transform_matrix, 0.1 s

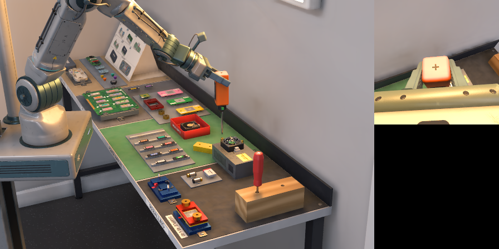R 637 110 293, 83 9 -55, 11 -99 0, 42. Base. Camera 556 -1690 943, -2 91 -41, 100 1 -3
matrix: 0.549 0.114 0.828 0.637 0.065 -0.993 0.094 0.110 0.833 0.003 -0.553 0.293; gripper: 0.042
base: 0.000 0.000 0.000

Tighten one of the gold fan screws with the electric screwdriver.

matrix: 0.549 0.112 0.828 0.637 0.064 -0.994 0.092 0.109 0.833 0.002 -0.553 0.294; gripper: 0.032
